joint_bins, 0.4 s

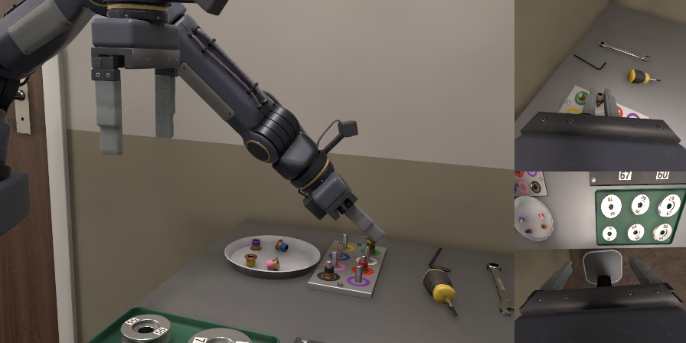R joints -24 40 11 80 -25 73 43, 482 -6 237, 0 0 -100, 0 -100 0, 110. L joints -18 69 -42 75 -30 -4 54, 734 276 62, 72 20 -67, 27 -96 0, 13. Torso joints 529. Camera 761 -518 327, -26 94 -22, 96 27 3

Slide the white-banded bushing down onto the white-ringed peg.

128 128 128 128 128 128 128 255 124 130 123 133 131 123 129 22 128
